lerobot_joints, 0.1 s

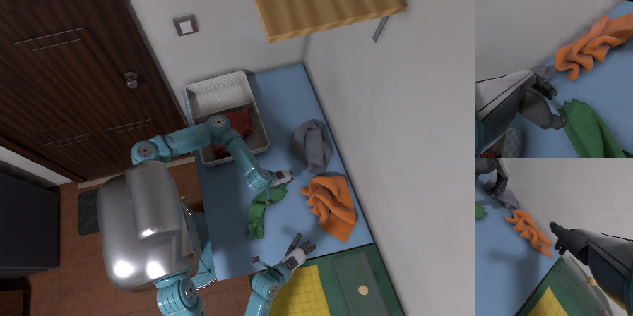R joints 31 59 -22 135 32 -62 40, 520 -242 903, 36 10 -93, 89 24 38, 0, tips 64 96 80, 23 81 105, 5 85 111. L joints 84 17 -76 100 36 -99 84, 561 39 867, 0 0 -100, -98 -19 0, 50, tips 15 -14 124, 21 -79 125, 4 -80 126. Torso joints 209. Base. Camera 358 -256 2044, 5 37 -93, 95 -32 -7
{"right_j1.pos": 31.3, "right_j2.pos": 59.3, "right_j3.pos": -22.0, "right_j4.pos": 134.9, "right_j5.pos": 32.5, "right_j6.pos": -61.8, "right_j7.pos": 40.1, "right_grip.pos": 0, "right_thumb_x.pos": 64.1, "right_thumb_y.pos": 95.9, "right_thumb_z.pos": 80.1, "right_index_x.pos": 23.5, "right_index_y.pos": 80.7, "right_index_z.pos": 105.0, "right_middle_x.pos": 4.5, "right_middle_y.pos": 84.5, "right_middle_z.pos": 111.3, "left_j1.pos": 84.1, "left_j2.pos": 16.6, "left_j3.pos": -76.5, "left_j4.pos": 100.1, "left_j5.pos": 36.5, "left_j6.pos": -99.2, "left_j7.pos": 84.4, "left_grip.pos": 52, "left_thumb_x.pos": 15.3, "left_thumb_y.pos": -14.2, "left_thumb_z.pos": 124.4, "left_index_x.pos": 21.1, "left_index_y.pos": -79.2, "left_index_z.pos": 125.1, "left_middle_x.pos": 3.8, "left_middle_y.pos": -79.7, "left_middle_z.pos": 125.5, "t1.pos": 209.4, "forward.pos": 0.0, "left.pos": 0.0, "turn_left.pos": 0.0}

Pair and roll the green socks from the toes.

{"right_j1.pos": 31.3, "right_j2.pos": 59.3, "right_j3.pos": -22.0, "right_j4.pos": 134.9, "right_j5.pos": 32.5, "right_j6.pos": -61.8, "right_j7.pos": 40.1, "right_grip.pos": 0, "right_thumb_x.pos": 64.1, "right_thumb_y.pos": 95.9, "right_thumb_z.pos": 80.1, "right_index_x.pos": 23.5, "right_index_y.pos": 80.6, "right_index_z.pos": 104.9, "right_middle_x.pos": 4.5, "right_middle_y.pos": 84.6, "right_middle_z.pos": 111.3, "left_j1.pos": 81.9, "left_j2.pos": 15.3, "left_j3.pos": -78.0, "left_j4.pos": 99.2, "left_j5.pos": 33.6, "left_j6.pos": -99.6, "left_j7.pos": 87.5, "left_grip.pos": 53, "left_thumb_x.pos": 15.4, "left_thumb_y.pos": -13.7, "left_thumb_z.pos": 124.8, "left_index_x.pos": 21.2, "left_index_y.pos": -79.3, "left_index_z.pos": 125.0, "left_middle_x.pos": 3.9, "left_middle_y.pos": -79.9, "left_middle_z.pos": 125.6, "t1.pos": 209.3, "forward.pos": -0.1, "left.pos": 0.0, "turn_left.pos": 0.0}
